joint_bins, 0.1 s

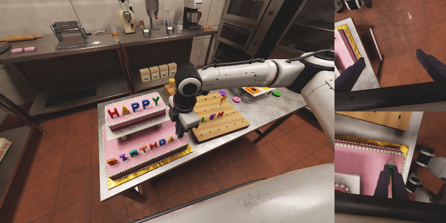R joints 90 40 -95 119 88 -86 -20, 379 -136 123, 0 0 -100, -99 -15 0, 8. L joints 120 73 -94 101 104 -113 30, 392 411 320, 0 1 -100, 0 100 1, 128. Torso joints 380. Base. Head -15 48. Camera 146 -20 548, 65 -17 -74, -26 -97 0

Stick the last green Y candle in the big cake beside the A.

128 128 128 128 128 128 128 59 128 128 128 128 128 128 128 255 128 128 128 128 128 128
